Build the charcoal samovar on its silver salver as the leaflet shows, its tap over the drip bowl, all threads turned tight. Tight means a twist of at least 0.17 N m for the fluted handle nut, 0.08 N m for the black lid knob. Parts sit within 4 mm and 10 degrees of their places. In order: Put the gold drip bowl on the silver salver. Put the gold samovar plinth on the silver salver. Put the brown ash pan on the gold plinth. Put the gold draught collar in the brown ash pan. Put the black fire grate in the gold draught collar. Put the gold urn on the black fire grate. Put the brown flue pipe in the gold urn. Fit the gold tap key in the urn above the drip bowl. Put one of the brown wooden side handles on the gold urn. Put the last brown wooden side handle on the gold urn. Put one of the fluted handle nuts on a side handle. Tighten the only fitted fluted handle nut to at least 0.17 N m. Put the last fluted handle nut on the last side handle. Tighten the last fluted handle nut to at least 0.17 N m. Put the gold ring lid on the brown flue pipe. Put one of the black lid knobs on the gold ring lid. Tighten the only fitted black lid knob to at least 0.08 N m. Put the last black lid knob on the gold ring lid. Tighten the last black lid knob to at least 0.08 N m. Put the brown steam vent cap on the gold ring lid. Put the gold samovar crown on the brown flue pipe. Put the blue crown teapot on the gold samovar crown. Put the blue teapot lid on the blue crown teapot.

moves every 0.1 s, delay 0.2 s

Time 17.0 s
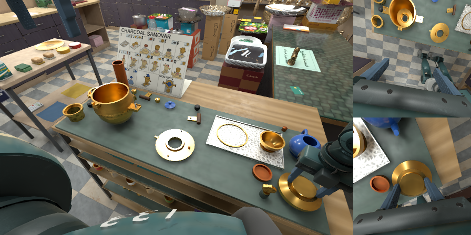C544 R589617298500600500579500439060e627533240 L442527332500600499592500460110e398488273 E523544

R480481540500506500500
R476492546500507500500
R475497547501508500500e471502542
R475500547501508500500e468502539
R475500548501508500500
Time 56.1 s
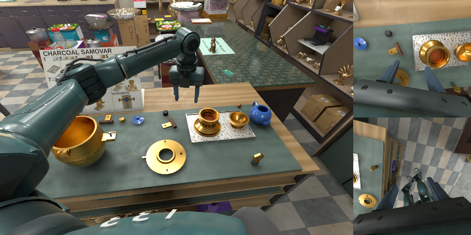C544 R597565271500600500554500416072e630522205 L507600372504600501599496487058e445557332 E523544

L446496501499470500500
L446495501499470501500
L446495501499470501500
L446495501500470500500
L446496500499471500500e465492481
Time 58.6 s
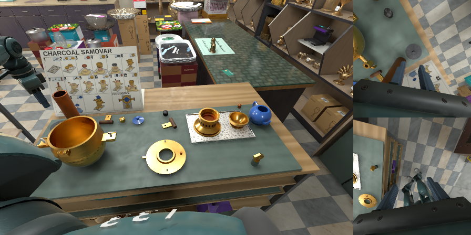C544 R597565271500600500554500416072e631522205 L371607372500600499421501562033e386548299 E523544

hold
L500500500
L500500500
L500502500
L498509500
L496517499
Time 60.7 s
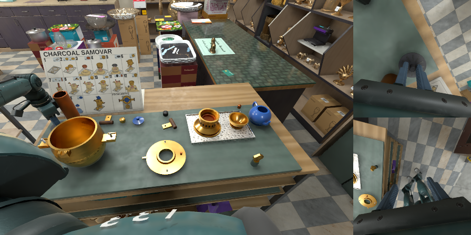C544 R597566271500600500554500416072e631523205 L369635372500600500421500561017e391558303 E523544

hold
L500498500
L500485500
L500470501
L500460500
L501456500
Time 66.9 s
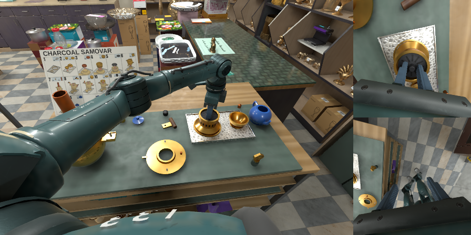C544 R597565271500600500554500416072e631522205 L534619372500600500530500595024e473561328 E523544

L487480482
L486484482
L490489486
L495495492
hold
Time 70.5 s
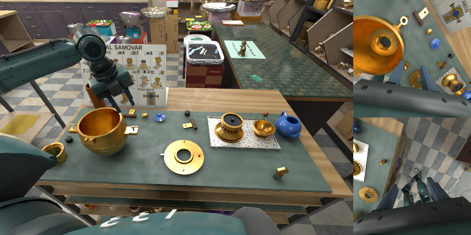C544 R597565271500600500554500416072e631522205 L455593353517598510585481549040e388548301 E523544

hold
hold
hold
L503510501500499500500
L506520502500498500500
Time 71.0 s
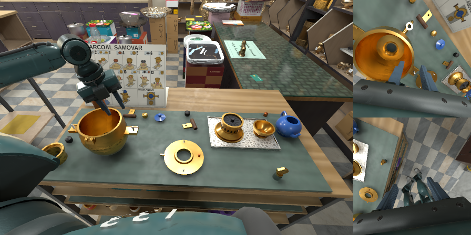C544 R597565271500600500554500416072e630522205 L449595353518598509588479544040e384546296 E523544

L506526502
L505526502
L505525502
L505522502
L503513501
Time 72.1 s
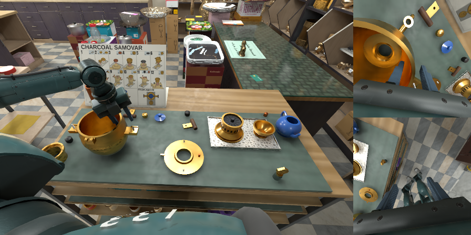C544 R597565271500600500554500416072e631522205 L453612354518598510587479545040e387551300 E523544

hold
hold
hold
L500497501
L502484500500501500500
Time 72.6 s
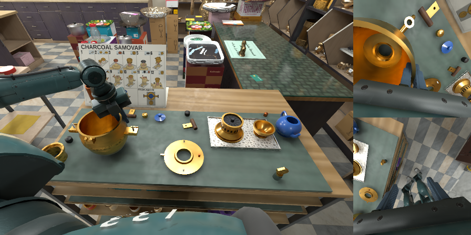C544 R597565271500600500554500416072e631522205 L452612354518598509587479545007e387551300 E523544

L507469500500503500500
L521464498500508501500
L537466496500514502500e521506526
L548475496500519502500e531510534
L553485496500522502500e537512536
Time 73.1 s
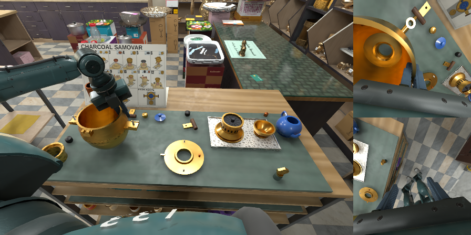C544 R597565271500600500554500416072e631522205 L457603354520598509589478540007e388550301 E523544

L554491494500522501500e541512534
L554490494500521502500e544509532
L554490495500521502500e547505530
L555490495501522502500e551503527
L554490494501522502500e552501523
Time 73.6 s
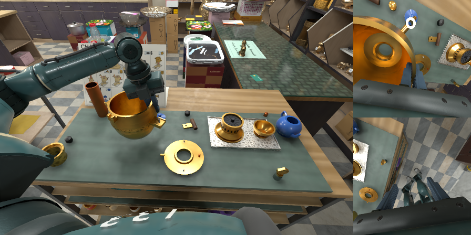C544 R597565271500600500554500416072e631522205 L485595351522597500597478502007e408556319 E523544

L553490494501522502500e555497520
L552490495501521502500e556493516
L553490495501521502500e557493511
L553490495502521502500e559490507
L553490495502521502500e559488502
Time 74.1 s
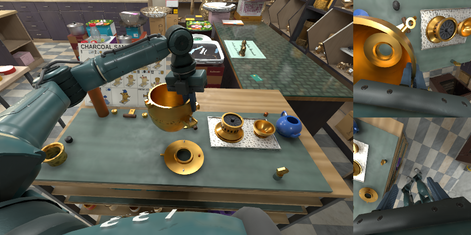C544 R597565271500600500554500416072e630522205 L516592349521597490589477461007e436557330 E523544

L552489496502522502500e560485497
L552489496503522502500e561483491
L553490496503521501500e563479485
L550491496503520501500
L538496497503515501500
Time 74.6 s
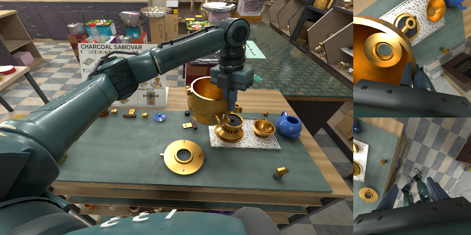C544 R597565271500600500554500416072e630522205 L545588346515597482565477427007e469551330 E523544

L525502498503509501500
L511502501503504501500
L502499502
hold
L499496500503500501500
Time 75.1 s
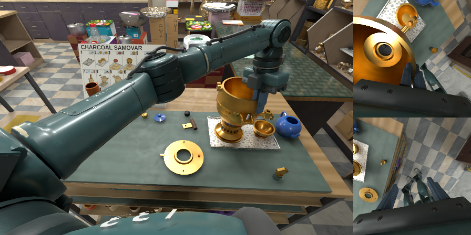C544 R597565271500600500554500416072e630522205 L564589344510597479544476413007e493546320 E523544

L500496500504500501500
hold
L499497501503500502500
hold
L500496500503500501500
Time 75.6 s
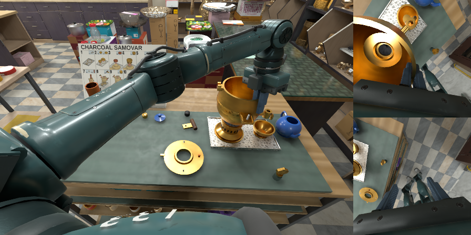C544 R597565271500600500554500416072e630522205 L564589344510598481544478413007e493546321 E523544

hold
hold
L502502503503496500500
L505508505503493500500
L504512503503495500500
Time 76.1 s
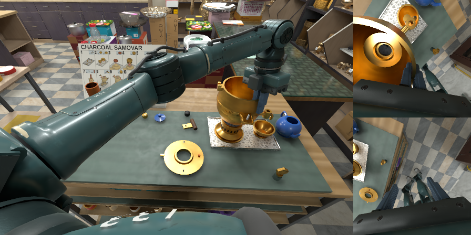C544 R597565271500600500554500416072e630522205 L564589344509598481544479413007e493545320 E523544

L502512501
L499507501
hold
hold
hold
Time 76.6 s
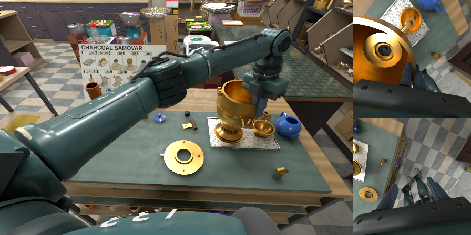C544 R597565271500600500554500416072e631523205 L566594346511598484550481416006e494548321 E523544

L499500502
L498493501
L498487498
L498482495
L498485495
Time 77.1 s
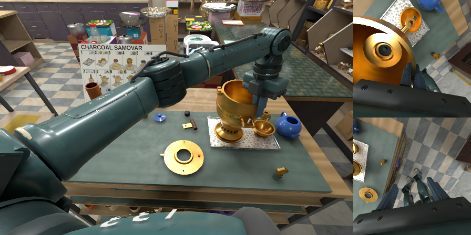C544 R597565271500600500554500416072e630522204 L565593345512598483550479416006e493548320 E523544

hold
hold
hold
L501501503
L502507505
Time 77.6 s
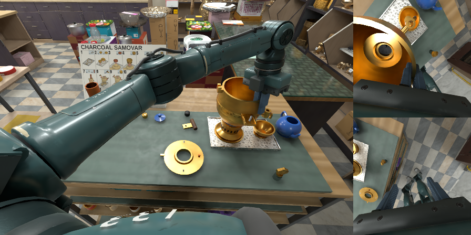C544 R597565271500600500554500416072e630522204 L565589344512598483550479416007e492547321 E523544

L501512504503500501500
L500512502
L499507501
hold
hold
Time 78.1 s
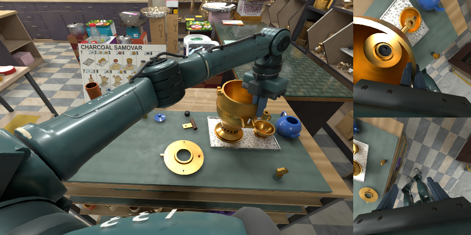C544 R597565271500600500554500416072e631522205 L566593345512598484550480416007e493548320 E523544

hold
L498500502
L498493502
L498487499
L498482495
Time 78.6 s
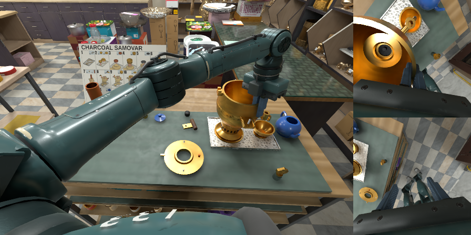C544 R597565271500600500554500416072e631523205 L566593345512598484550480416006e493548321 E523544

L498485495
Re500500499 Le498495502
hold
hold
hold
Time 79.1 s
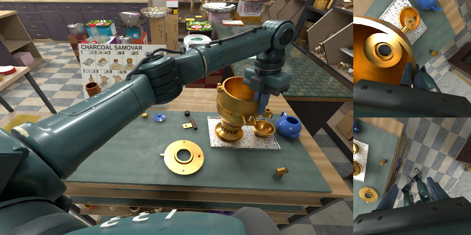C544 R597565271500600500554500416072e630522205 L565589344512598483550479416006e491547322 E523544

hold
L500496500
L500495499
hold
L499496500
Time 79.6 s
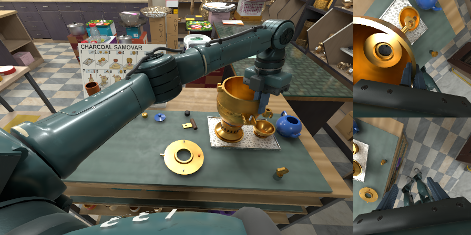C544 R597565271500600500554500416072e630522204 L565589344512598483550479416006e491546321 E523544

hold
hold
L500503506
L501509510
L501512507
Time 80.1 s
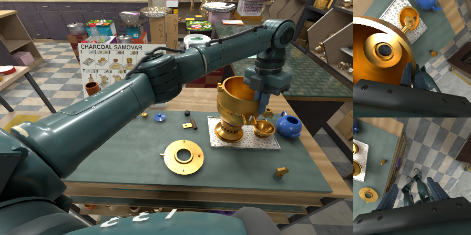C544 R597565271500600500554500416072e630522204 L565589344512598483550479416007e491546321 E523544

L500511503
L499506500
L499500500
hold
hold
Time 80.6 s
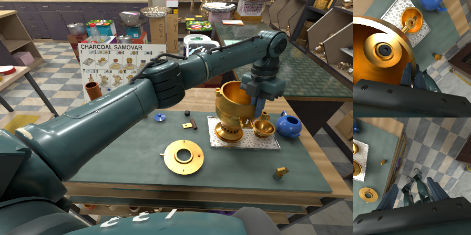C544 R597565271500600500554500416072e630522205 L565595346512598483550479416007e493549320 E523544

L500501500500500500540
L500501500500500500540
L500501500501500501540
L500501501501500501540
L499501500500500500540
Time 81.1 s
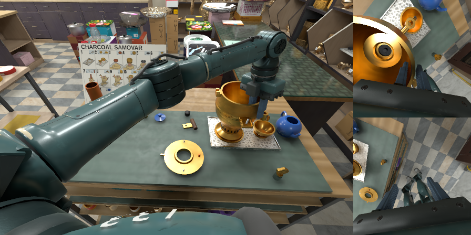C544 R597565271500600500554500416072e631522205 L566595347513598483550479416025e493549320 E523544

hold
hold
hold
hold
hold
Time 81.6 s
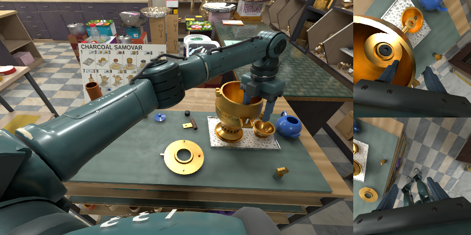C544 R597565271500600500554500416072e630522205 L565595347512598483550479416070e493549320 E523544

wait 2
L500492501
L498479504
L496468506
L495464506
L491463507500499500500e497477502
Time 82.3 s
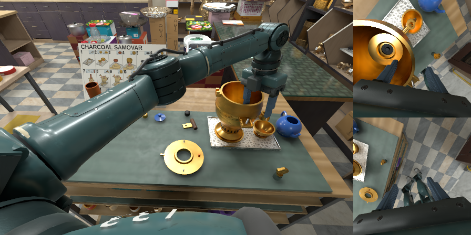C544 R597565271500600500554500416072e630522205 L565589348512598483550479416070e493547320 E523544

L484464509500498501500e489478505
L472475512501496501500
L458491515501493501500
L449503516501491501500
L447506515501491501500
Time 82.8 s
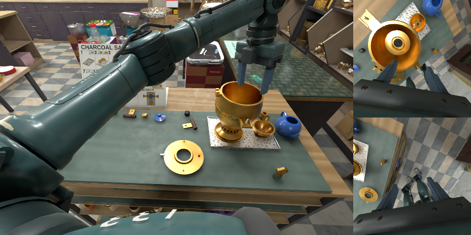C544 R597565271500600500554500416072e630522205 L554573353512598485554481418070e487537324 E523544

L447506515501491501500
L448505515501491502500e452505509
L448505515501491502500
L447504515501491502500
L447505515501491502500
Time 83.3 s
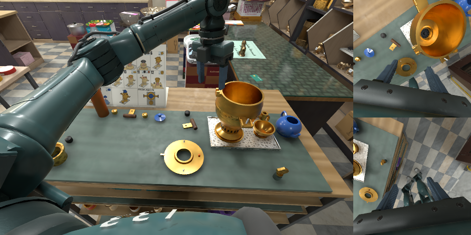C544 R597565271500600500554500416072e630522205 L525575361512599490568485428070e458543333 E523544

L447505515501490502500
L447505516501490502500
L447505516501491502500
L447505515500491502500
L447505515500491502500e468498490
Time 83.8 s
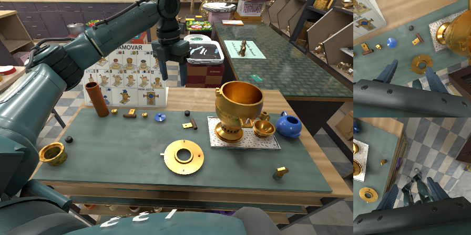C544 R597565271500600500554500416072e630522205 L495578370510599495581489442070e434546332 E523544

L447505515501491502500e468496488
L447505515501491502500
L447505514501491503500
L447505515501491503500
L447505515501491502500
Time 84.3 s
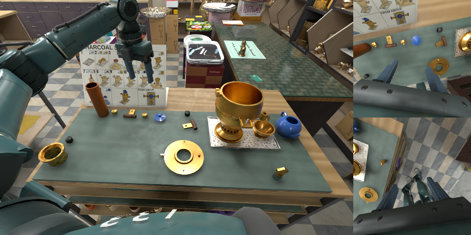C544 R597565271500600500554500416072e631522205 L466581378507600497590492457070e416547326 E523544

L447505515501491502500
L447504515500490502500
L447504515500490503500
L446505514501491503500
L447505514501491503500
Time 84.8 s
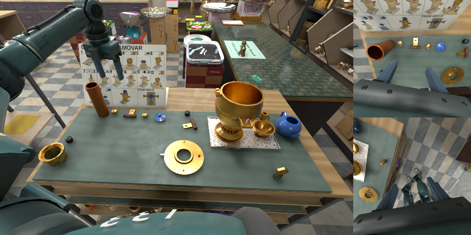C544 R597565271500600500554500416072e630522205 L436584386504600499596496474070e407547320 E523544

L455508512500492502500
L471513509500495501500
L485513505
L495506502500499501500
L499501500
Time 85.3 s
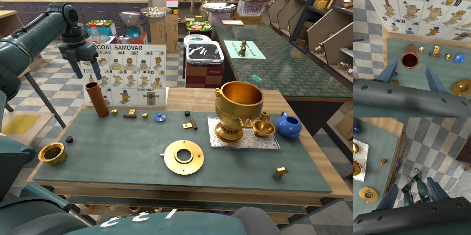C544 R597565271500600500554500416072e630522205 L413589392501600500599499487070e405546319 E523544

hold
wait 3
L501501501
hold
hold
hold
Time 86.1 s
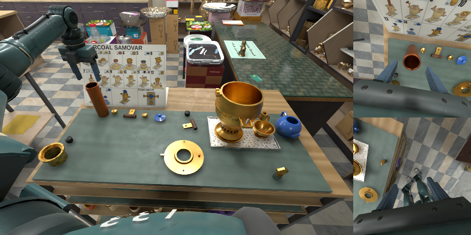C544 R597565271500600500554500416072e630522205 L413590393500600500599500488070e406547319 E523544

L500510500e498501498
L500519500e497503497
L500524500
L500526500
L500527500
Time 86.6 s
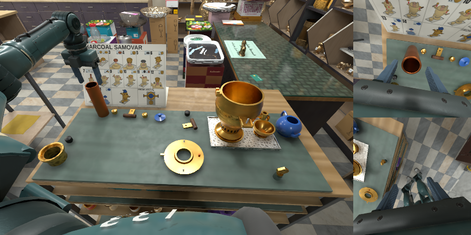C544 R597565271500600500554500416072e630522205 L413595393500600500599500488070e405547319 E523544

L500527500
L500524500
L500520500
L500512500
hold
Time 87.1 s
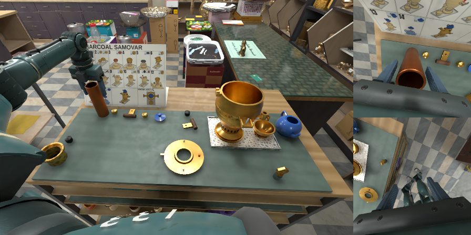C544 R597565271500600500554500416072e630522205 L413609393500600500599500488070e405552318 E523544

hold
hold
L500500500501500500460
L500500500501500500460
L500500500500500500460
L500500500500500500460
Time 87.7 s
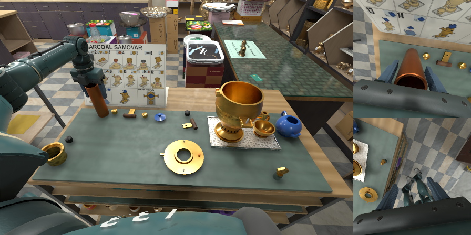C544 R597565271500600500554500416072e630522205 L413611393500600500599500488062e405553318 E523544

L500500500500500500490
L500500500500500500490
L500494499500500500490
L501482498
L503473491
L506469479
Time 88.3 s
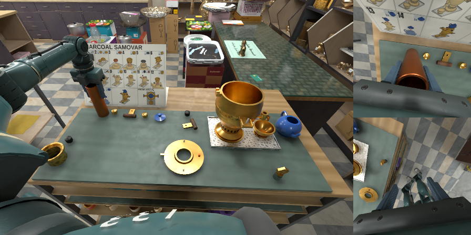C544 R597565271500600500554500416072e630522205 L413610392500600500599500488051e405553318 E523544

L508471470
L509474466
L508479469
L507484476
L505490484
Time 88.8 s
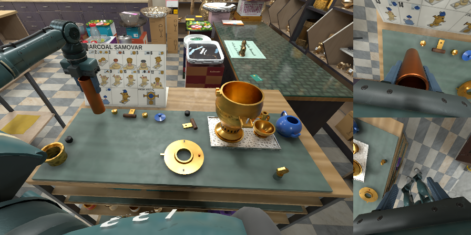C544 R597565271500600500554500416072e631522205 L416595381500600501599501488051e394548309 E523544

hold
hold
L500499500
hold
hold
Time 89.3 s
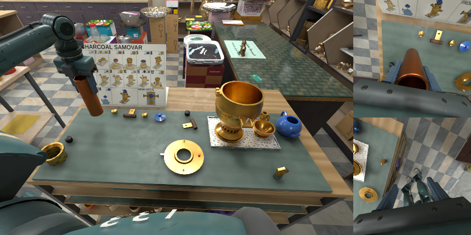C544 R597565271500600500554500416072e630522205 L418591373500600500599500488051e390547305 E523544

B500500499
B501499491
B502497477
B503494461
B504492448
B505491439
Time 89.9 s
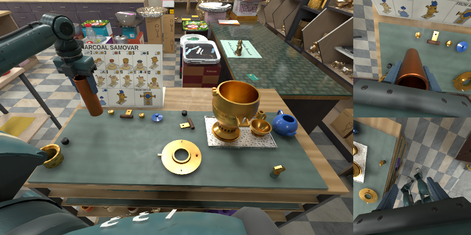C544 R597564271500600500554500416072e631522205 L418591373500600500599500488051e391547304 E523544

B505490434
B505490433
B505490436
B505491443
B504493454
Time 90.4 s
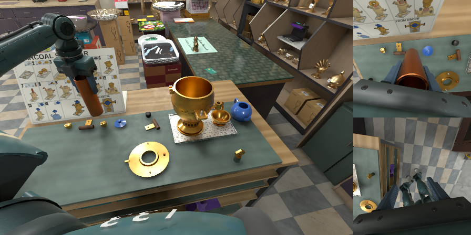C544 R597565271500600500554500416072e630522205 L418591373500600500599500488051e390547305 E523544

B502496469
B501498486
hold
hold
hold
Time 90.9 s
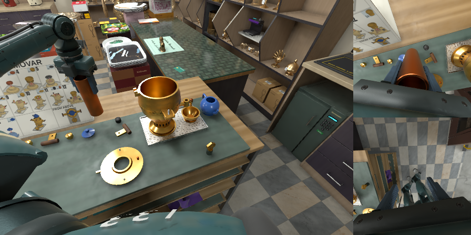C544 R597565271500600500554500416072e630522205 L418591373500600500599501488051e390547305 E523544

hold
L500485500
L500470500
L501461500
L501459500
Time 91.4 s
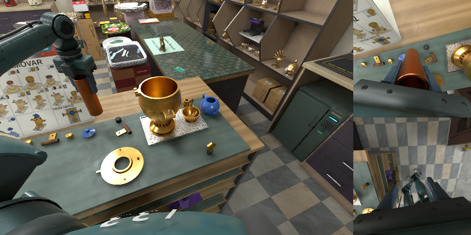C544 R597565271500600500554500416072e630522205 L418589373500600500599500488051e390546305 E523544

L504458500500501500500
Re500500500 L508458500500502500500e510488511
Re500500500 L515461500500505500500e510478509
L522464499500508500500e509471506
L531470498500510500500e512474508
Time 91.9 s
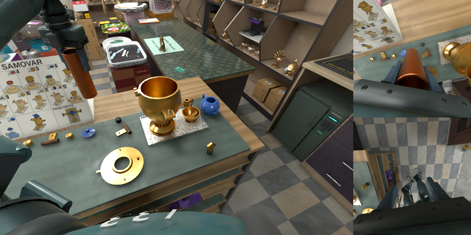C544 R597565271500600500554500416072e631522205 L420567373500600500599500486051e395542310 E523544

L540477499500513500500e516479510
L547486499500516500500e520484514
L550492499500517500500e520485512
L551496498500518500500e522484512
L551497498500518500500e524486512
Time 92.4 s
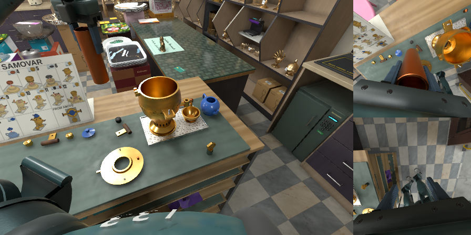C544 R597565271500600500554500416072e630522205 L438553373500600500593500464051e402529315 E523544

L550498499500517500500e527490514
L550499499500516500500e529493514
L547505499500516500500e529496513
L543512498500515499500
L534521498500512499500
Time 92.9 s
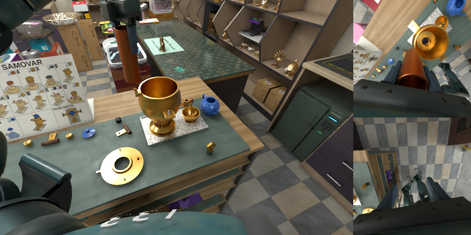C544 R597565271500600500554500416072e630522205 L466552372499600500577500436051e417523323 E523544

L526528499500509500500
L517532500500506500500
L511533500500504500500
L505530500
L501526499e496508500
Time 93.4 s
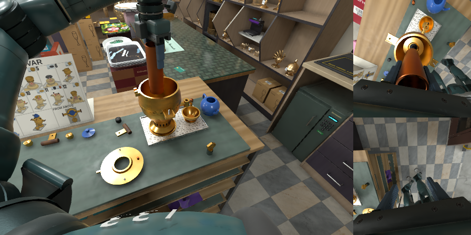C544 R597565271500600500554500416072e630522205 L484565372500600500561500421051e426527328 E523544

L499516499
hold
hold
hold
hold
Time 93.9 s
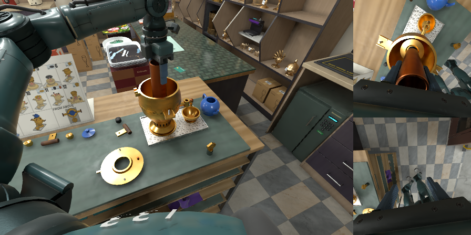C544 R597565271500600500554500416072e630522205 L485577371500600500560500420051e425531328 E523544

hold
L500498500
L499498500
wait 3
L501506500
L501513499
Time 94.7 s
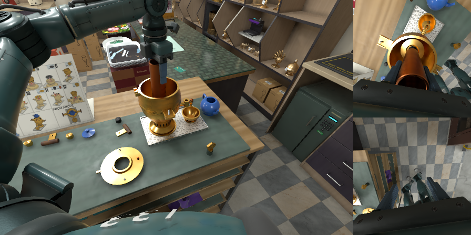C544 R597565271500600500554500416072e630522205 L485576371500600500560500420051e425531328 E523544

L501516499
L501515499
L500514499
L500513499501500500500
L500512500
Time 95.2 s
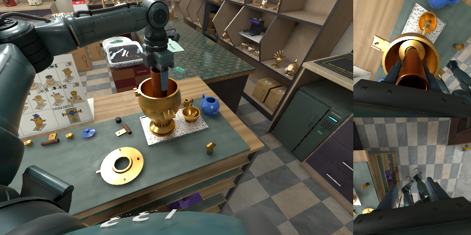C544 R597565271500600500554500416072e630522205 L485584371500600500560500420051e425534328 E523544

L500512499
L500512499
L500511500
L500506500
hold
